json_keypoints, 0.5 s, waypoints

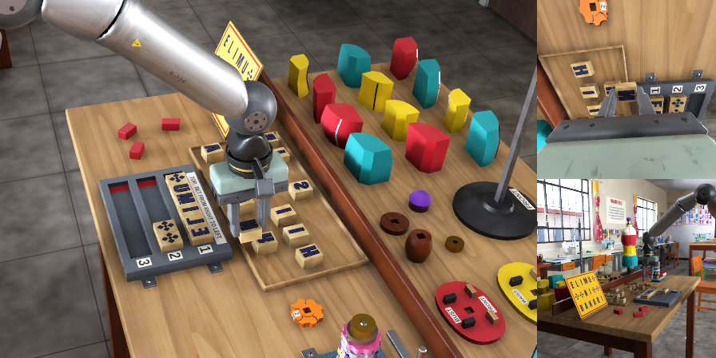R 584 27 860, 3 0 -100, -100 -1 -3, 35. Base. Camera 277 -789 1643, 30 73 -62, 94 -34 5
{"arm": {"points": [580.4, 27.0, 979.7, 611.2, 27.4, 860.5, 556.5, 26.7, 859.0]}, "base": [0.0, 0.0, 0.000]}

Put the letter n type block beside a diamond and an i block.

{"arm": {"points": [486.2, 115.5, 978.6, 518.6, 115.5, 860.9, 473.0, 115.2, 857.2]}, "base": [0.1, 0.0, 0.000]}
